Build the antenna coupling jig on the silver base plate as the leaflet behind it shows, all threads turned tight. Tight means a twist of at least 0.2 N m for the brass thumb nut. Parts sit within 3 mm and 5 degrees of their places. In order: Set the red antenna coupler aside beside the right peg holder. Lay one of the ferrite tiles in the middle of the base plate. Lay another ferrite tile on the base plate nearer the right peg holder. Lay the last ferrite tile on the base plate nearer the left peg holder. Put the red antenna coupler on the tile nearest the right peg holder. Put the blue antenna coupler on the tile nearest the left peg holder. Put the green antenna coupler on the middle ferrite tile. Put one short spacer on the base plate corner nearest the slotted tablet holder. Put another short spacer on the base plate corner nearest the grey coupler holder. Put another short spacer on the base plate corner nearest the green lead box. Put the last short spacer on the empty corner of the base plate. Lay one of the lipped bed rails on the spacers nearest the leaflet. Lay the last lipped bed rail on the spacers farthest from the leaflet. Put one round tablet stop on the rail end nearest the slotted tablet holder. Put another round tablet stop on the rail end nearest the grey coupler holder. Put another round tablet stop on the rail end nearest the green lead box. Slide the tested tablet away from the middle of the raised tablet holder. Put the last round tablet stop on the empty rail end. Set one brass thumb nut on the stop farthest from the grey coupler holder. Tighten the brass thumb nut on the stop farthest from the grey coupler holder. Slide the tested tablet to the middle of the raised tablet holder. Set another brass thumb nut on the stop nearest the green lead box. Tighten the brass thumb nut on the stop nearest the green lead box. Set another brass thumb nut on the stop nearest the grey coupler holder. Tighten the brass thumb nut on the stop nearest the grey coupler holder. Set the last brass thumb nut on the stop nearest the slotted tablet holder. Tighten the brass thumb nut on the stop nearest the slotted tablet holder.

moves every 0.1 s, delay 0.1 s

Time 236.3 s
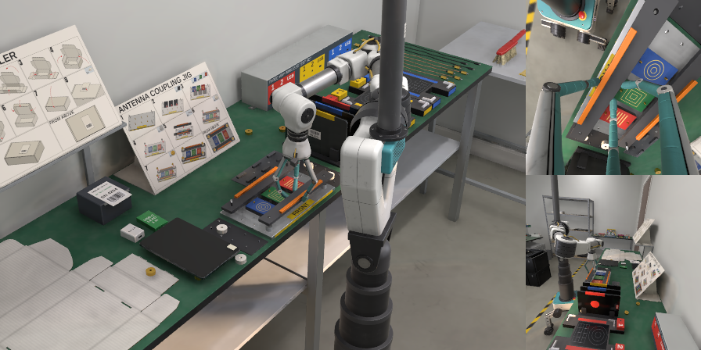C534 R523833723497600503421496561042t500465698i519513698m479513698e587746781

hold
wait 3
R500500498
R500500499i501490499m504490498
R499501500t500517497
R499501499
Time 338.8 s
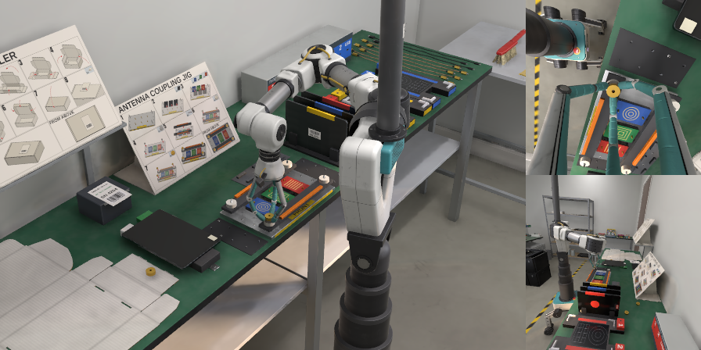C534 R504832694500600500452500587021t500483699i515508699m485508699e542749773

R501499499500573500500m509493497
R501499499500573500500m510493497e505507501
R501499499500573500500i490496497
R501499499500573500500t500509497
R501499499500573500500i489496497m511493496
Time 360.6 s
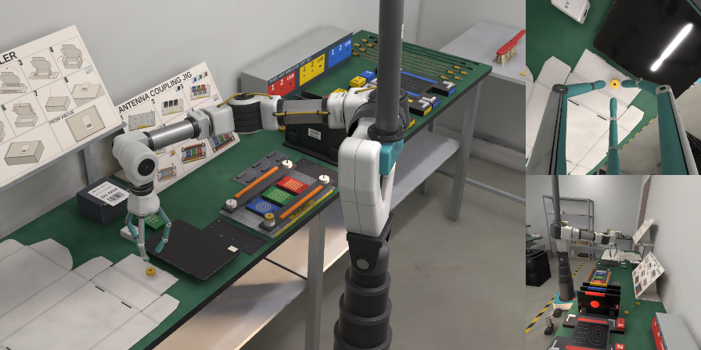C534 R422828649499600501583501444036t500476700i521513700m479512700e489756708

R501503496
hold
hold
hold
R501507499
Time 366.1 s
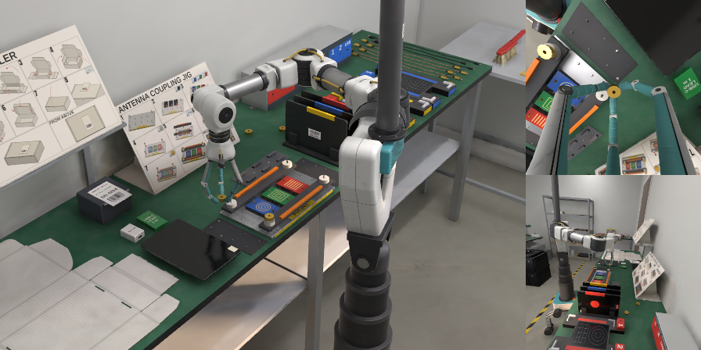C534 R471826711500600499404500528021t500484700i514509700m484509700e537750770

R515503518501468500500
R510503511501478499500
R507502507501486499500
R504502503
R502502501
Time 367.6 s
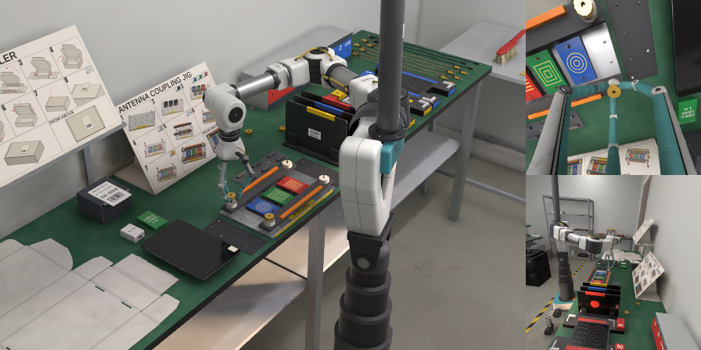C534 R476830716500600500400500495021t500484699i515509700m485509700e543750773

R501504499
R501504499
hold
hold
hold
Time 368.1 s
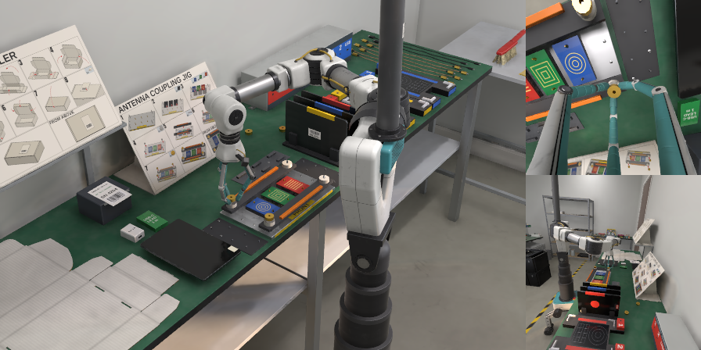C534 R476832717500600500400500495021t500484699i515509700m485509700e544751773

R500500499500523500500t500507498i488495496m512492495
R500500499500546500500t500508497i487494495m513492494e502500501
R500499499500566500500t500509497i486494495
R500499499500572500500m513491495
R500499499500574500500m512491496
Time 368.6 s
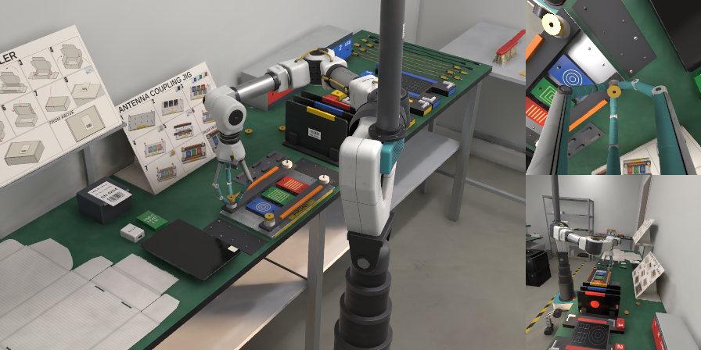C534 R476832716500600500409500542020t500485699i516508700m486509699e544751773

R500499499500574500500
R500499499500575500500
R501499500501575500500
R501499500501575500500i485496495e502503500
R501499500501574500500
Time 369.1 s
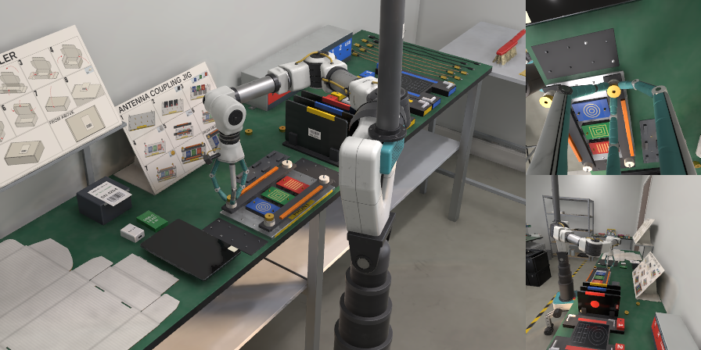C534 R476832716500600500502500600020t500484699i516508700m486509699e544754773

R501499499500574500500
R501499499500575500500
R502499499500575500500
R502499499500575500500e503504501
R502499499500574500500i486497496
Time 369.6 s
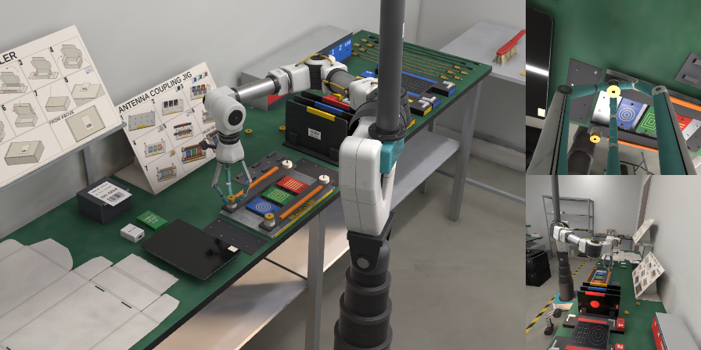C534 R476832716500600500582500557020t500484699i515508699m485508699e544756773

R502499499500574500500
R502499499500574499500
R502499498500575499500
R502499498500575499500e501504500
R502499498500575500500
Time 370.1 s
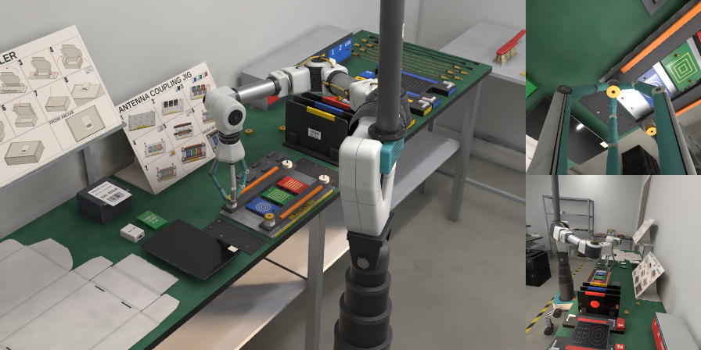C534 R476832717500600500590500457020t500484699i514508699m485508699e545758773

R502498498500574500500
R501499498500574500500
R501499498500574500500
R501499498500575499500
R501498498500575499500
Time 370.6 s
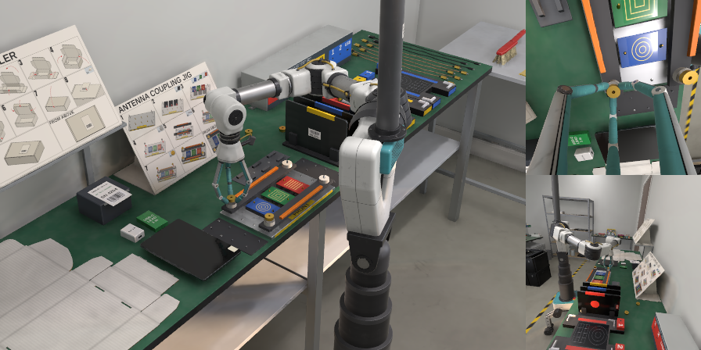C534 R476832717500600500508500400020t500484699i514509699m484508699e545760773

R500499498500567500500t500507498i491497497m510494496e501504499
R500498498500527500500t500502499i497499499m504498499
R500499498500480500500t500499500i501500500m499500500
R500499498500444500500t500499500i501501500m499500500
R500499499500427500500t500499500i502501500m499501500
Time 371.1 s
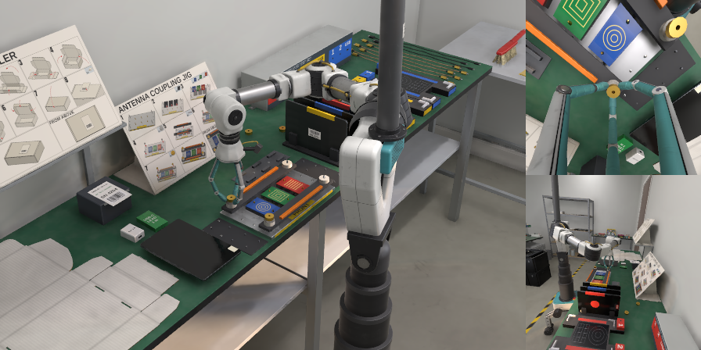C534 R476832717500600500473500404024t500482699i515509699m482508700e545761772

R500498499500423500500t500498500i502501500m499502500
R501499499500422500500t500497500i502501500m498502500
R501499499500422501500i502501500m499501500e501491502
R501499498500421501500
R501498498500421501500
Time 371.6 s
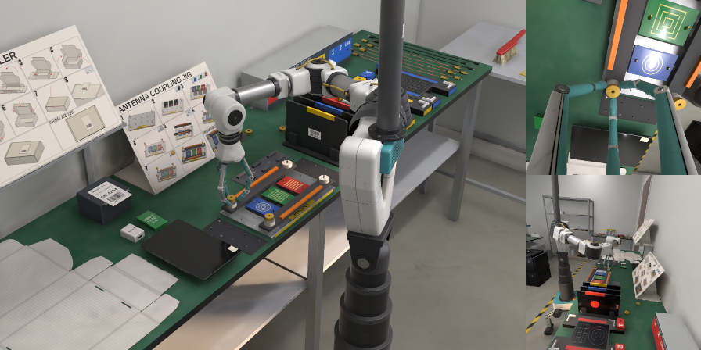C534 R476832717500600500565500424030t500479699i518511700m481510700e544759772

R501498498500421500500m500501500
R500499499500421500500
R500499499500421500500
R500499499500422500500e502493502
R501499499500422500500
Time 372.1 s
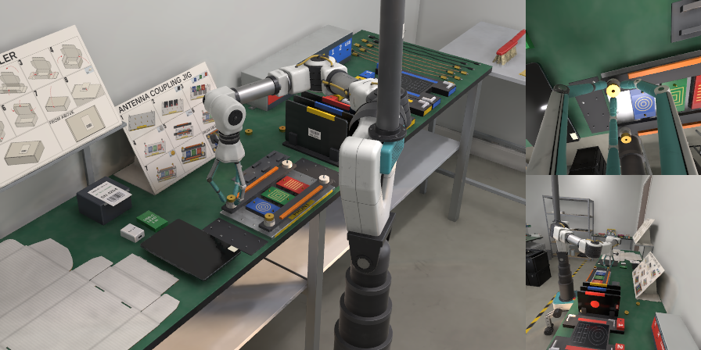C534 R476832716500600500593500536030t500479699i518511700m481511700e544756773

R501499499500422501500
R501499499500421501500
R501499499500421500500
R501499499500421500500
R500499499500421500500e502494502
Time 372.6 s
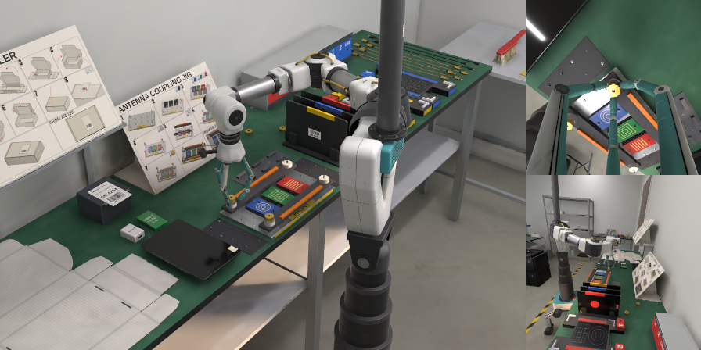C534 R476832717500600500510500599030t500479699i518511700m481511700e544754773

R500499499500421500500
R500498499500422500500
R500498499500422500500
R500499498500422500500
R501499499500421500500t500503500i498498500m503498500
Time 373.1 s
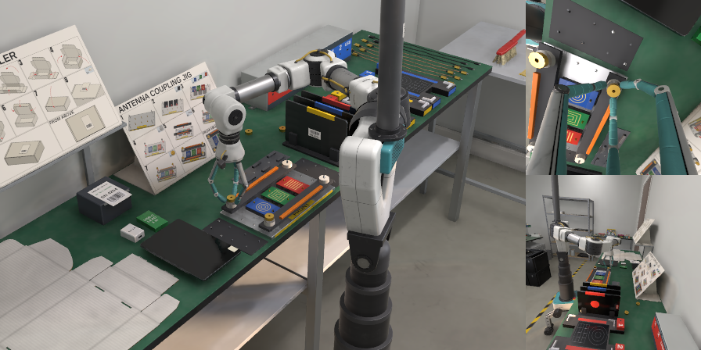C534 R476832717500600500416500554030t500479699i518511700m481511700e544752773

R501499499500421500500t500505500i496497500m505497500e501494501
R501499499500429500500t500501499i498499499m502499499
R500499499500471500500t500505499i493496498m507496498
R501499498500518500500t500508497i488492495m512494495
R501499498500556500500t500507498i490493497m510494497
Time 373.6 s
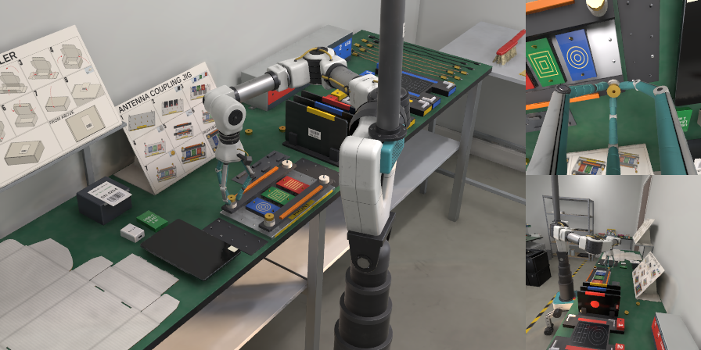C534 R476832717500600500401500483022t500483699i516510699m485509699e543751773

R501499498500572500500t500505499i492495498m507495498
R501499498500577500500e503504501
R501499499500578500500t500505499i490495497m508493497
R501499499500579500500i491496497m506494497
R501499499500579500500
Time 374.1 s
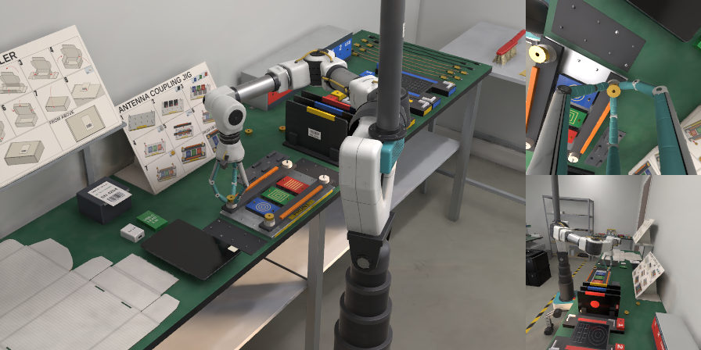C534 R476832717500600500441500580021t500483699i516510699m486509699e544753773

R501499499500579500500
R500499499500579500500e502503500
R501499499501579500500
R501499499501579500500
R501499499500578500500
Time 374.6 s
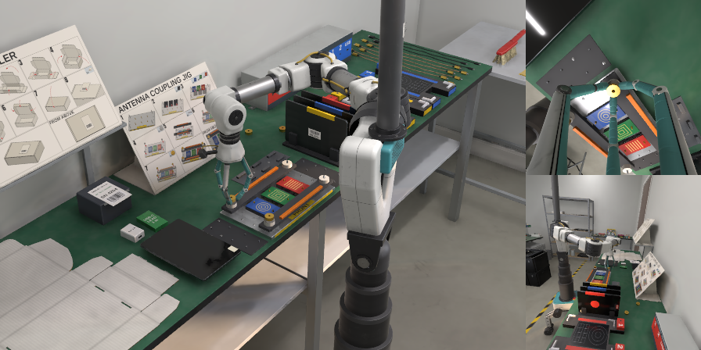C534 R476832717500600500546500589021t500483699i515509699m486508699e544754773

R501499499500578500500
R501499499500578500500
R500499499500579500500e501504500
R500499499500579500500i492497498m505495498
R501499499500579500500
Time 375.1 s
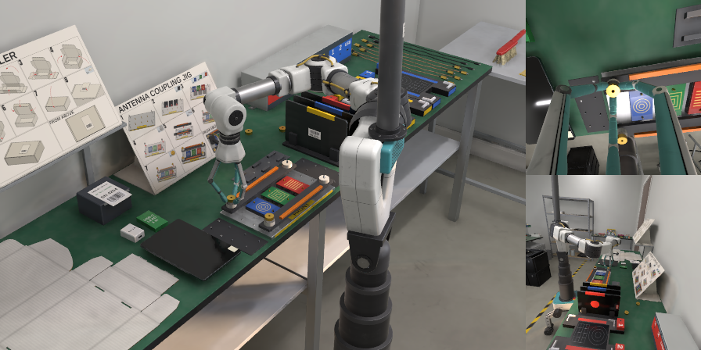C534 R476832717500600500600500499021t500483699i515509699m485508699e544757773

R501499499500579500500
R501499499500579499500
R501499499500579499500
R500499499500579499500t500506498i495496498m507496498e501505499
R501499499500579500500
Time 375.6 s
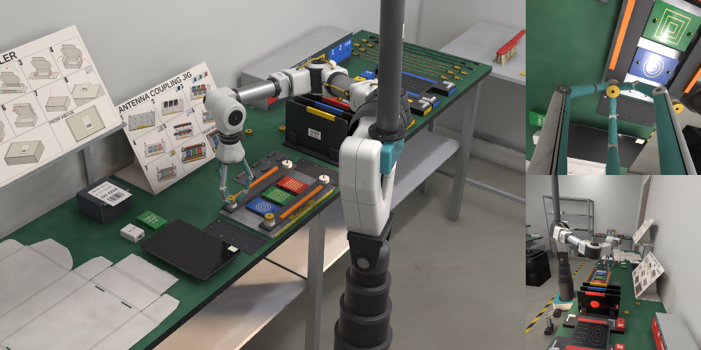C534 R476832717500600500553500416021t500483699i514510699m484508699e545759773

R501499499501578500500
R501499499500578500500
R501499498500574500500i493495497m508493497
R501499499500554500500t500507498i492494497m509492497
R501499499500531500500t500505498i493495497m507493497
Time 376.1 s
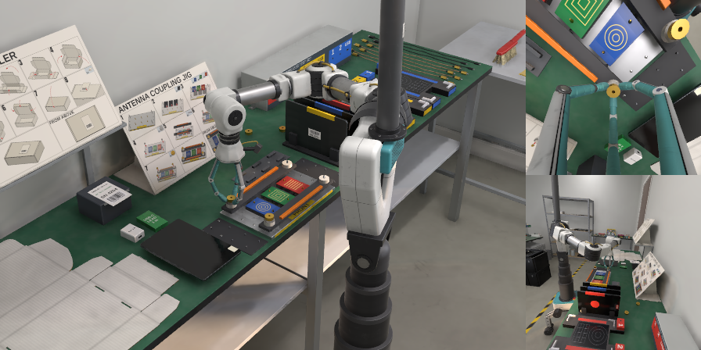C534 R476832717500600500451500413021t500483699i514510699m485509699e545762772

Ri494495498
Rt500506498i492494497m508493497
Rt500507498i491494497m509492497
Rt500508498i490493496m510491496
R501498499500486500500t500504499i495496498m505496498
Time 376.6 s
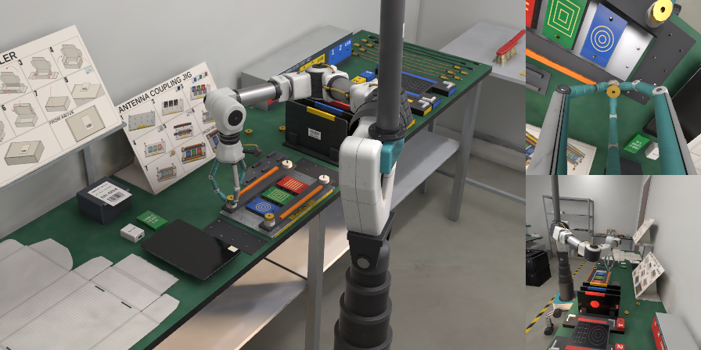C534 R476832717500600500436500423021t500484698i514510699m485509699e545763772

R501498499501463500500t500499500i501500500m500501500e500493502
R500498498501441500500i501500500m499501500
R500499498500428500500t500498500i502500500m499501500
R500499498500424500500
R500499498500422500500
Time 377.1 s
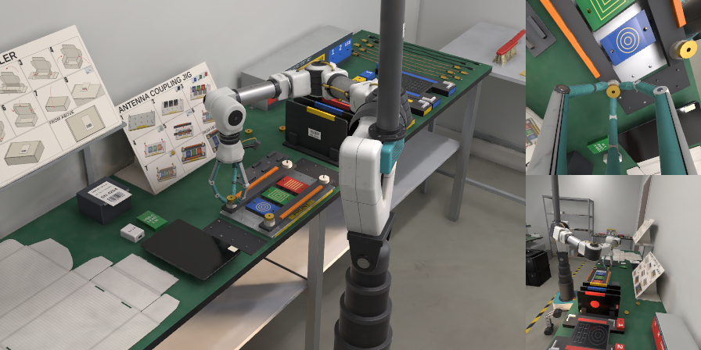C534 R476832717500600500494500400025t500481699i516511699m482509699e545761772

R500499499500422500500
R500499498500422500500i501500500m499501500e500491502
R500499498500422500500
R500498498500422500500
R501499499500421500500i501500500
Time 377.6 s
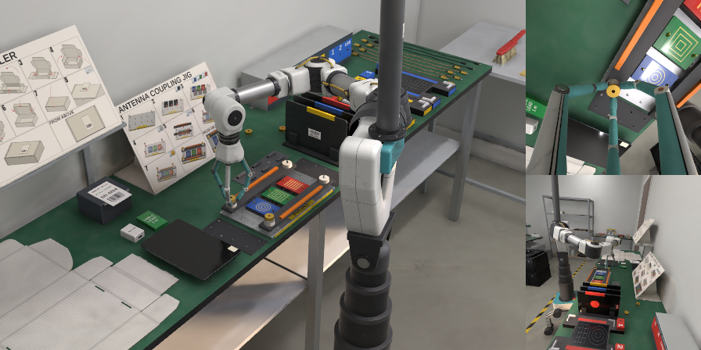C534 R476832716500600500586500449027t500481698i517511699m482510699e544758773

R500498499500421501500t500499500
R501499499500422501500
R501499499500422500500
R501499499500422500500t500499501i501500500e502494502
R500499499500422500500t500499501
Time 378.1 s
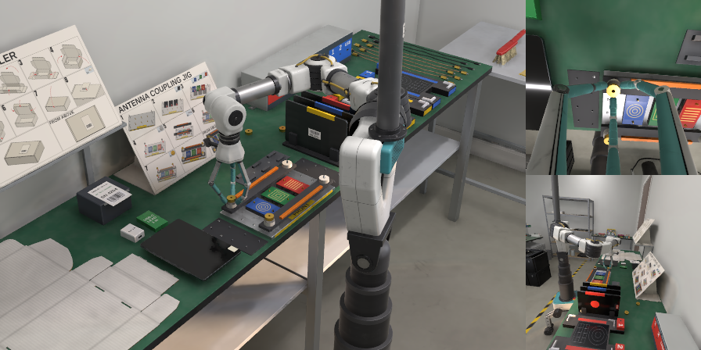C534 R476832716500600500584500554028t500480699i518511699m482510699e544756773

R500498499500422500500
R501499499500422500500
R500499499500422500500
R500499499500422500500e500492501
R500499499500422500500
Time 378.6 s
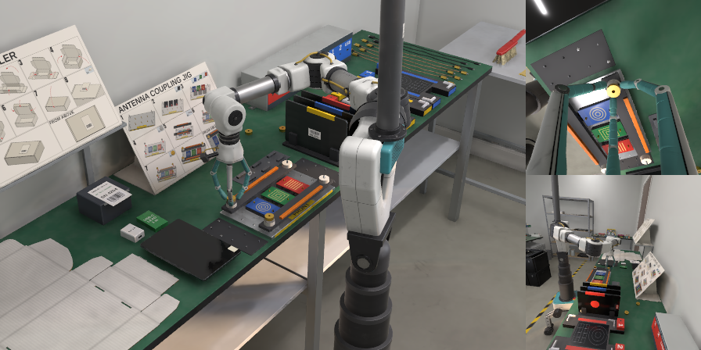C534 R476832716500600500490500600030t500479699i519511699m482510699e544754773

R501498498500421500500
R501499498500421500500
R501499499500422500500
R500499499500422500500t500505500i496498500m504498500
R500498499500422500500
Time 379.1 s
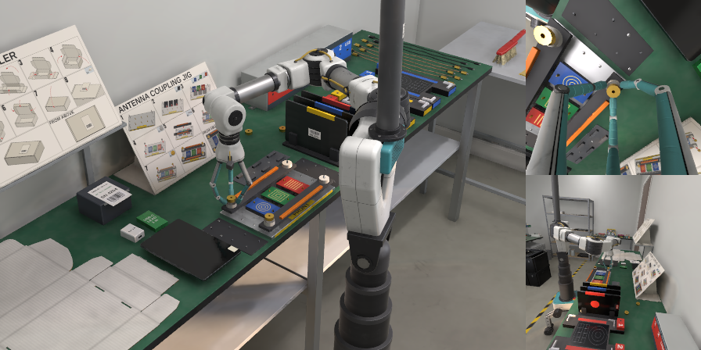C534 R476832716500600500407500536029t500479699i518511699m482510699e543752773

R500499499500448500500i497498500m504498500
R500499498500495500500t500502499i498498499m504498499
R501499499500540500500t500507497i493495497m509496496e503501501
R501499499500566500500m508496497
R501499498500575500500t500506498m506495497
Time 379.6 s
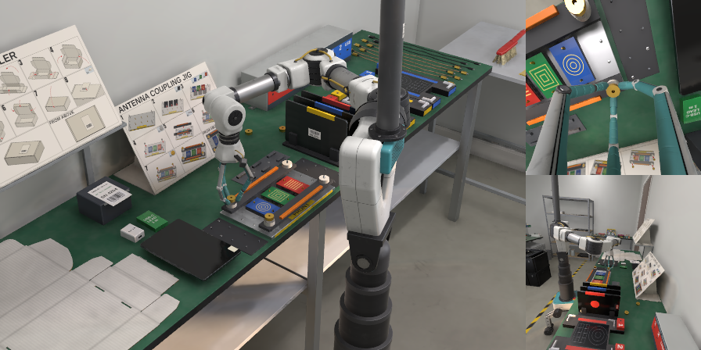C534 R476832717500600500402500520021t500483699i515509699m486510699e543751773

R501498498500578500500m505494498
R500498498500578500500e501503500
R500499498500579500500i494497498
R500499498500579500500
R501498498500579500500
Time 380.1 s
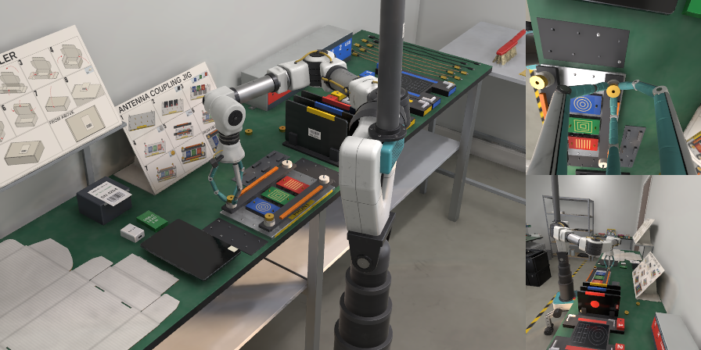C534 R476832716500600500473500596021t500483699i515509699m485510699e543753773

R501498499500579500500
R501498499500578500500i493495497m507492497
R500499498501578500500t500505499i494496498m506493498e501503500
R500499498501579500500
R500498498500579500500i494497498
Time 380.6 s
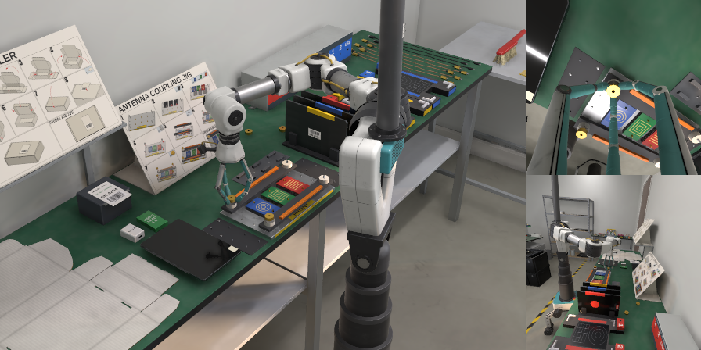C534 R476832717500600500566500575021t500483699i515509699m485509699e544755773

R500499498500579500500m505493497
R500499499500579500500
R500499499500579500500
R500498499500579500500i493496498m506493498e502504500
R500498499500578500500m505493498
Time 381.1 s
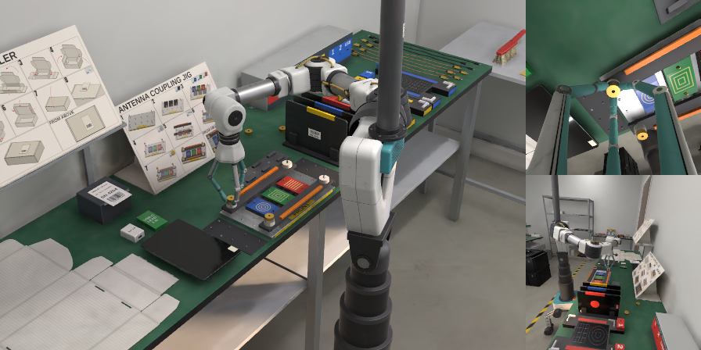C534 R476832716500600500597500474021t500483699i515509699m485509699e544758773

R500498499500578500500
R500499498500579500500
R500499498500579500500t500506498m507492497
R500499498500579500500t500505498i494496498m505493497
R501499499500579499500e502505499
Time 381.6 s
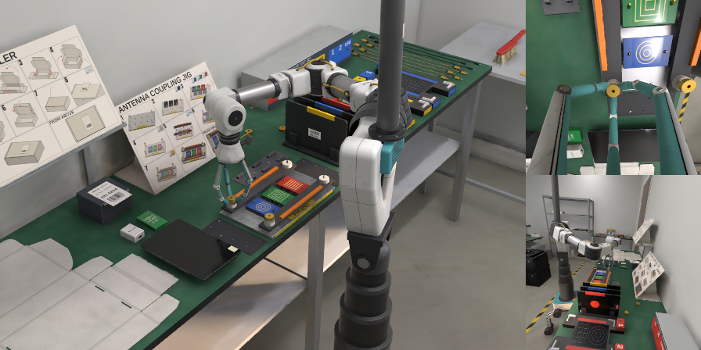C534 R476832716500600500509500400021t500483699i515509699m485509699e545761772

R501498499500579499500i493497498m505494498
R501498499500552500500t500503499i497499499m503497499
R501498499500505500500t500500501i501500500m501500500
R501498499500460500500t500499500m500501500
R501499499500434500500t500499500i502501500m499501500
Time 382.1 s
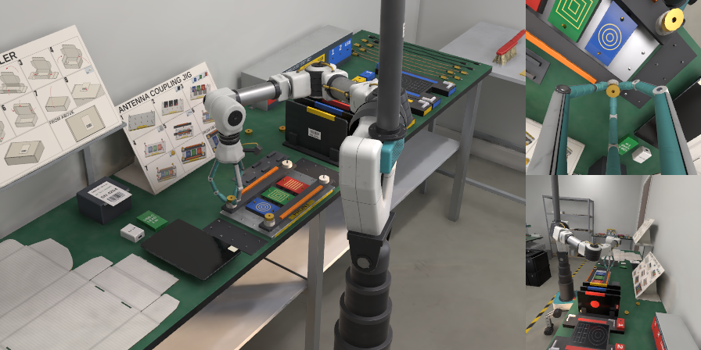C534 R476832716500600500454500411023t500482699i515510699m484509699e545762772

R500499499501425500500t500498500m499501500
R500499499501423500500t500499500
R500499498500422500500e500491502
R501499498500421500500m499500500
R501499499500421500500
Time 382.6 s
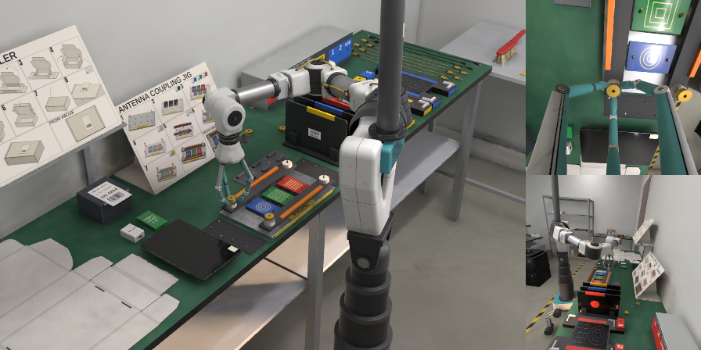C534 R476832716500600500554500416027t500480699i517510699m483510699e544760772

R501498499500421500500t500499500i501500500
R501499499500421500500m499501500
R500499499500421500500
R500499499500422500500
R500499499500422500500e501492502
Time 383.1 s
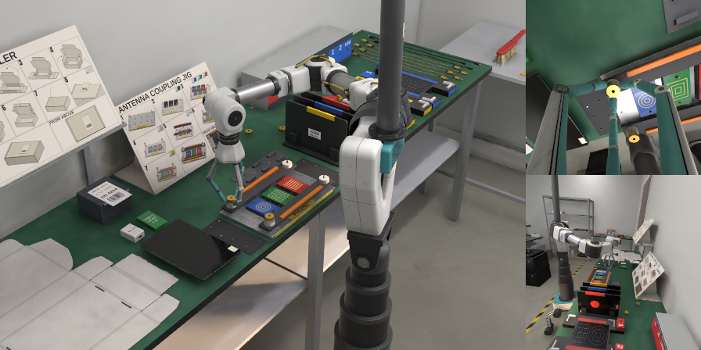C534 R476832717500600500599500511029t500479699i518510699m482511699e544757773

R501499498500422500500
R501499499500421500500
R501498499500421500500
R500498499500421500500
R500499499500421500500
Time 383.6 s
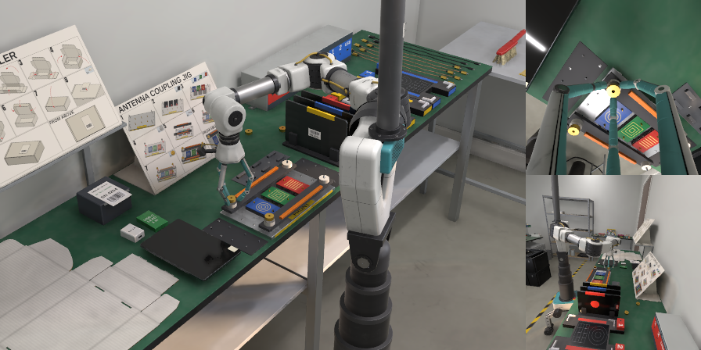C534 R476832717500600500534500594029t500479699i518510699m481511699e544754773

R501499498500421500500
R501499499500422500500e502494502
R501499499500422500500
R500499499500422500500
R500499499500421500500
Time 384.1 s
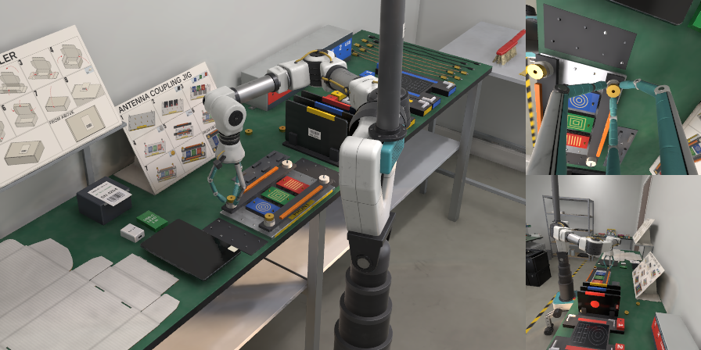C534 R476832717500600500432500573029t500479699i518510699m481511699e543752773

R500498499500421500500t500504500i497498500m504498500
R500498499500421500500
R501499498500435500500t500504500m504498500e500496500
R500499498500458500500t500502499i498499499m502498499
Rt500505498i493496498m508496497
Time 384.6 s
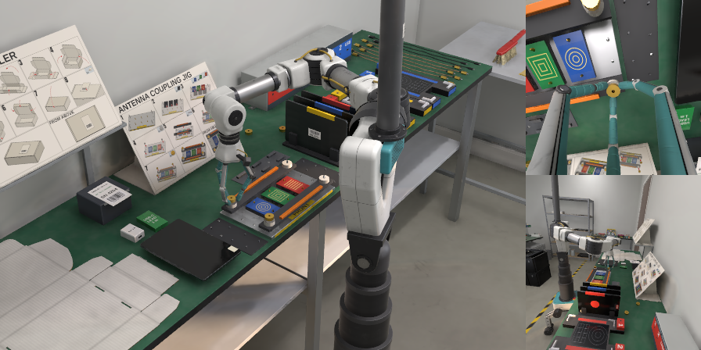C534 R476832716500600500404500473023t500482699i516509699m484509700e543751773

Rt500505498
R501499499t500506498i494495498m509497497
hold
R501499499501504500500
R501498499500525500500t500505499i495494498
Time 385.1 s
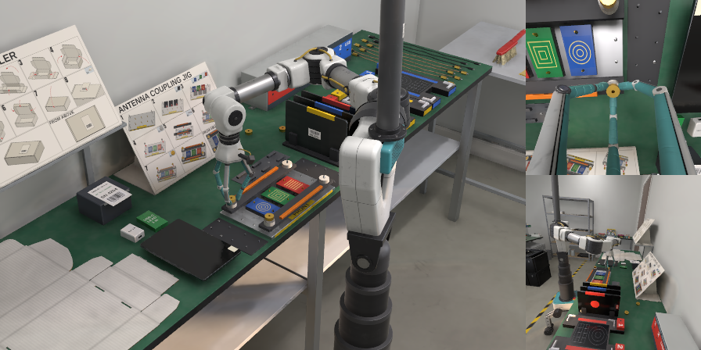C534 R476832716500600499405500468021t500483699i514509699m485509699e543751773

R501498499500548500500
R501499499500567500500
R501499499500575500500i492497498m506494498e502503500
R501499498500577500500
R501499498500578500500
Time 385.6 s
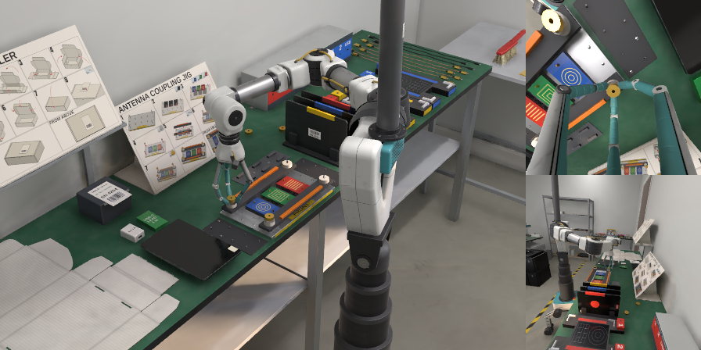C534 R476832717500600500413500550021t500483699i515508699m486510699e544752773

R501499499500578500500
R501499499500578500500
R501499499500578500500e503504501
R501499499500579500500
R500499499500579500500
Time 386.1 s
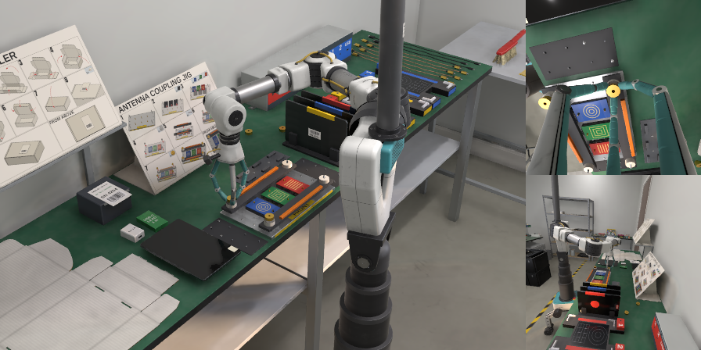C534 R476832717500600500493500600021t500483699i515508699m486510699e544754773

R500499499500579500500
R500499499500578500500
R500499499500578500500e502504500
R500499499500578500500
R500499499500579500500
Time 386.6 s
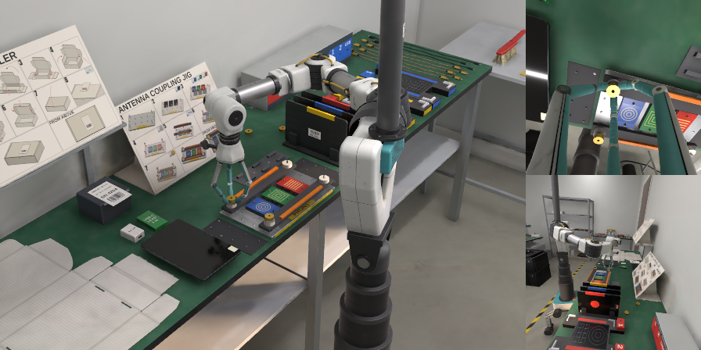C534 R476832717500600500591500541021t500483699i515508699m486509699e544756773

R500499499500579500500i492497497m506493497
R500499499500578500500
R500499499500578500500e502505500
R500498499500578500500
R500499499500579499500t500506498i492495497m509493497
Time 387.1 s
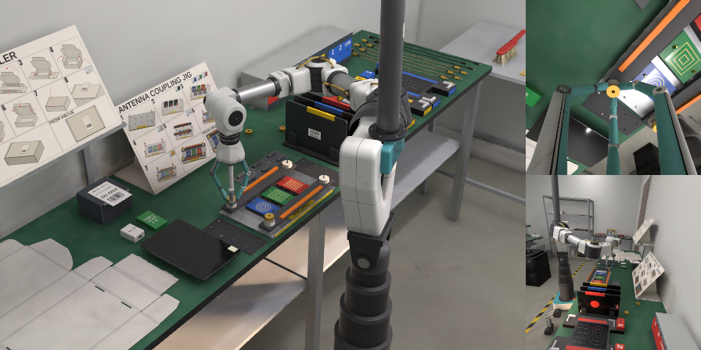C534 R476832717500600500584500446021t500483699i514509699m485509699e545758773

R501499499500579499500t500507498i491494497m510492496
R500499499500578499500t500508498i490493496m511492496
R501499499501578500500t500504499i493495498m507494497e502505500
R501499499501578500500
R501499499501570500500t500503499i495497498m505495498
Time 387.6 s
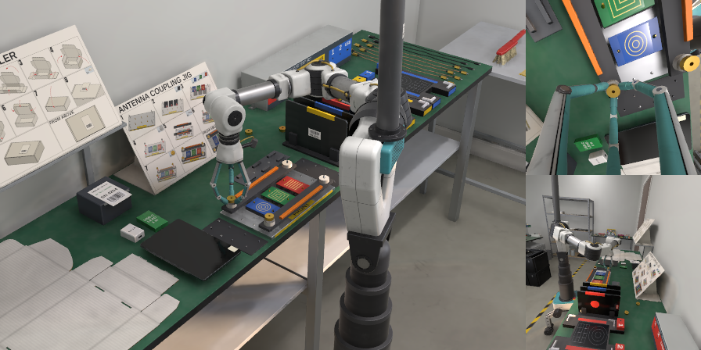C534 R476832717500600500490500401021t500483699i514509699m485509699e545761772

R501499499500530500500t500501499i498499499m502498499
R501499499500482500500t500499500i500500499m499500500
R501498499500445500500t500499500i501501500m499500500
R501498499500428500500t500498500i502500500m499501500
R500499499500423500500m499501500e501491502
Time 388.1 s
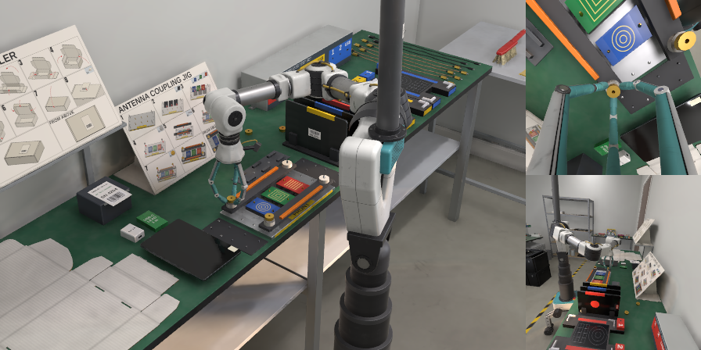C534 R476832717500600500483500401025t500482699i516511699m483510699e545762772

R500499498500421500500
R500499498500421500500
R501499498500421500500t500499500
R500499499500422500500i501501500m499500500
R501499499500422500500
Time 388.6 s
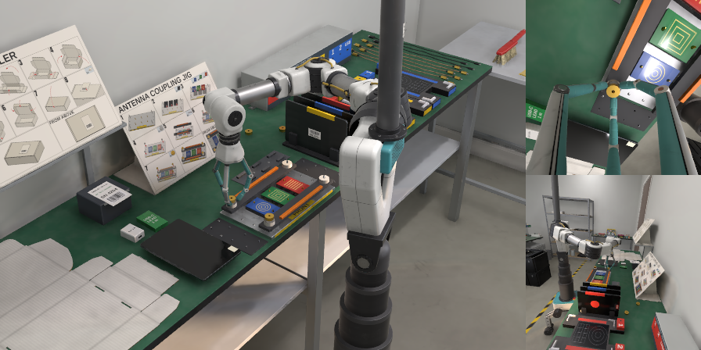C534 R476832717500600500580500441027t500480699i517510699m483511699e544759773

R501499499500421500500t500499501i501500501e501492502
R501498499500421500500i501500501
R500498499500421500500
R500499499500422500500
R500499499500422500500
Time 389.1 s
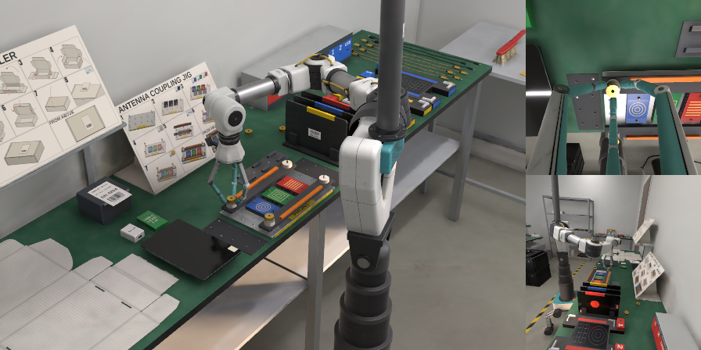C534 R476832717500600500589500545030t500479700i519511700m482511699e544756773

R501499498500421500500
R501499498500421500500
R501499498499421500500e502493502
R500499499499422500500
R500498499500422500500
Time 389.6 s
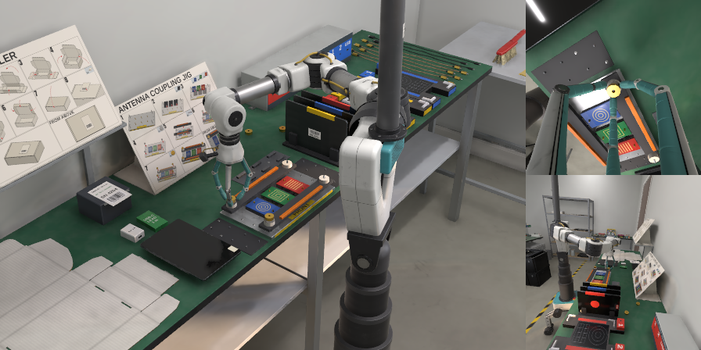C534 R476832716500600500499500600030t500479700i519511700m482511699e544754773

R500498499500421500500
R501499499500421500500
R501499499500421500500
R501499499500422500500t500503500i497498500m502499500
R500499499500422500500t500505500i495497500m504498500e501494501
